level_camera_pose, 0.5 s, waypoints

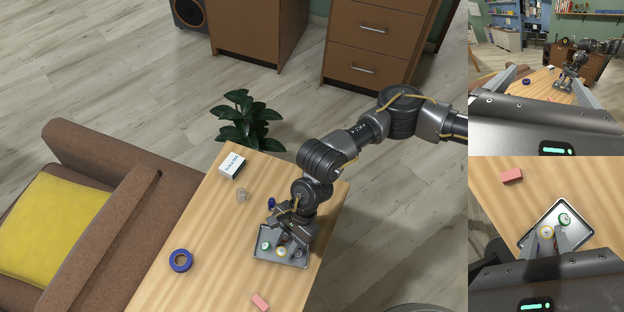R 46 1001 388, -31 90 -30, -69 0 73, 34. L -31 743 61, -20 7 98, 97 13 19, 110. Camera 1033, -7 83 56, 100 8 0
R512750347469590470431500573034 L492686265480507598597513519110

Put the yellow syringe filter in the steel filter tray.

R516729351469590470431500573034
